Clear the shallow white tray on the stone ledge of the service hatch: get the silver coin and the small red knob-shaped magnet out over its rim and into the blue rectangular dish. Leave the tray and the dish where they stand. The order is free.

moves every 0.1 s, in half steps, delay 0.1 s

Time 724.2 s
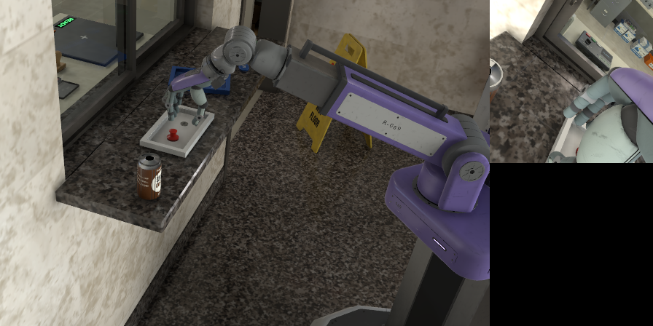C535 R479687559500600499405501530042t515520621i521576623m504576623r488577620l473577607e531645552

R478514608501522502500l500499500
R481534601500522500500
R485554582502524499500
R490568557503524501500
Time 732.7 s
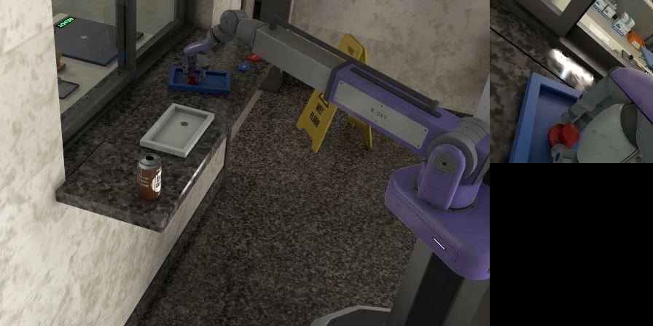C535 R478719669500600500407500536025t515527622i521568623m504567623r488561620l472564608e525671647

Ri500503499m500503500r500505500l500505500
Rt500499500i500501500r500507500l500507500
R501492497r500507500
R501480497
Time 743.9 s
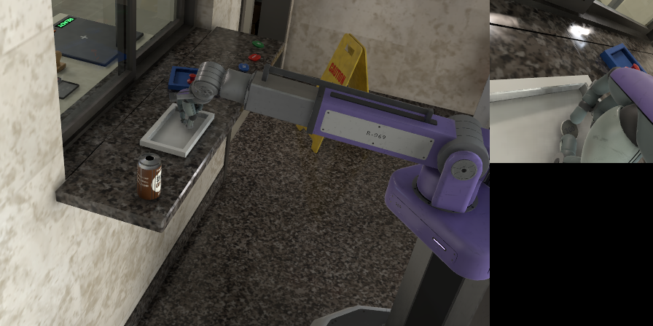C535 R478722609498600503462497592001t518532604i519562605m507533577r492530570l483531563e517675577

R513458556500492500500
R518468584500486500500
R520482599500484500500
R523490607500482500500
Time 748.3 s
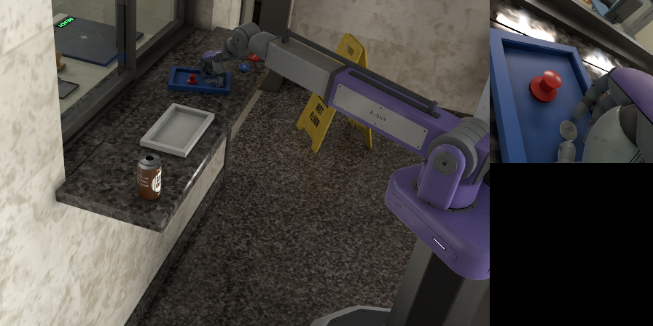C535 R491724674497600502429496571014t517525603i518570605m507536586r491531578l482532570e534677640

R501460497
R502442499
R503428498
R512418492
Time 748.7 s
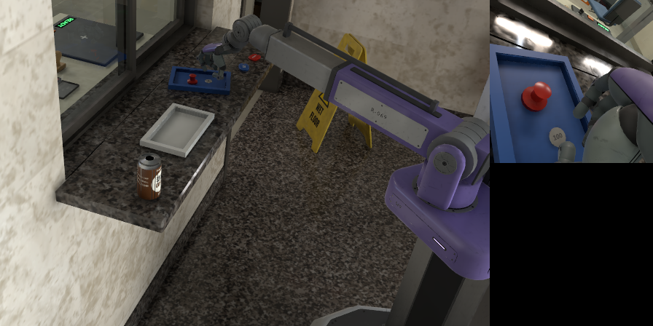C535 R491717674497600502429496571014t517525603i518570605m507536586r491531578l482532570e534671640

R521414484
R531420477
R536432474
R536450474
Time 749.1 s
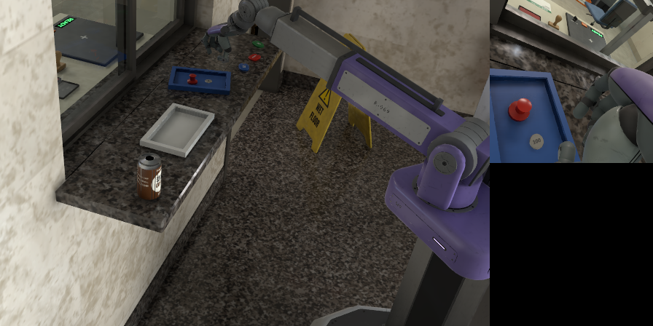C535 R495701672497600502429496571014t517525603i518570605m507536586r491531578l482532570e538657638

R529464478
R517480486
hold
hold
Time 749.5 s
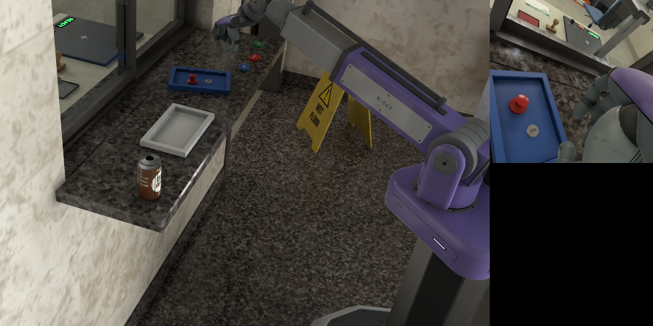C535 R500694668497600502429496571014t517525603i518570605m507536586r491531578l482532570e543651634

hold
R502498499
hold
hold
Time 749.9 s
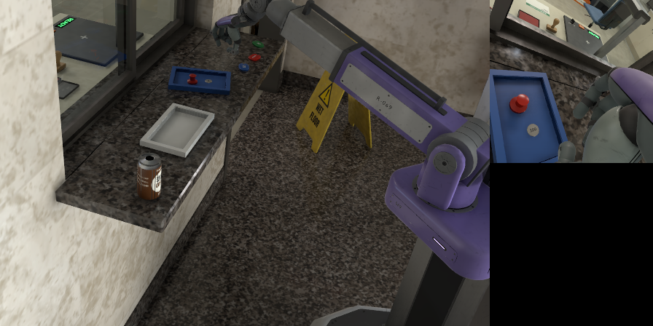C535 R500694668497600502429496571014t517525603i518570605m507536586r491531578l482532570e543651634

R502498499
hold
hold
hold
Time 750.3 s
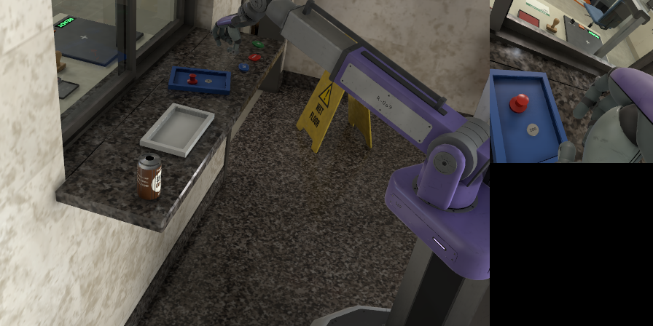C535 R500694668497600502429496571014t517525603i518570605m507536586r491531578l482532570e543651634

done
